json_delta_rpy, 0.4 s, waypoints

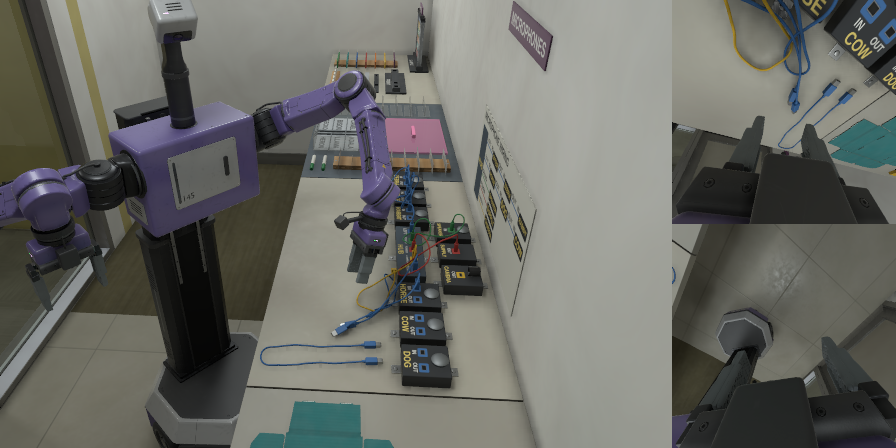R 346 -428 290, 0 0 -100, 0 -100 0, 94. L 547 143 138, 1 -34 -94, 90 -40 15, 50. Base. Camera 1266 -613 951, -61 58 -54, 69 72 0

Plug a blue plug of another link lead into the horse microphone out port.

{"right": {"position": {"x": 0.5, "y": -0.2, "z": -0.4}, "rotation": {"roll": 0.0, "pitch": 0.1, "yaw": 0.0}}, "left": {"position": {"x": 22.1, "y": -71.3, "z": -62.8}, "rotation": {"roll": -20.2, "pitch": 17.3, "yaw": 3.4}}}
